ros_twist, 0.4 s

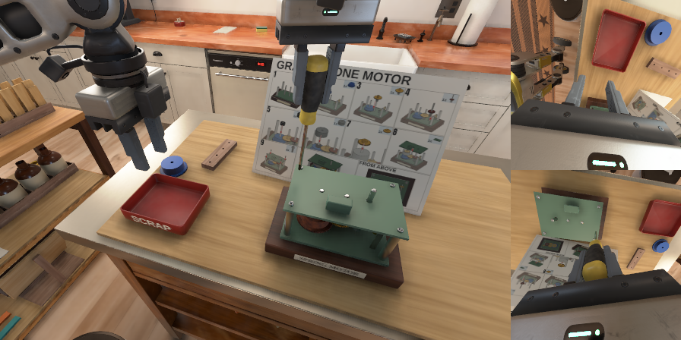R 472 54 308, 0 0 -100, -37 93 0, 29. L 361 284 223, 0 0 -100, 100 2 0, 38. Base. Head 18 41. Camera 120 26 456, 72 24 -66, 31 -95 0

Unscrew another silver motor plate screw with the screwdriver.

right_twist: {linear: {x: 0.042, y: 0.000, z: 0.003}, angular: {x: 0.01, y: 0.01, z: -2.18}}
right_gripper: {position: 0.019}
left_twist: {linear: {x: 0.000, y: 0.000, z: 0.000}, angular: {x: 0.00, y: 0.00, z: 0.00}}
left_gripper: {position: 0.038}
cmd_vel: {linear: {x: 0.000, y: 0.000}, angular: {z: 0.000}}
head: {pan: 0.00, tilt: 0.00}
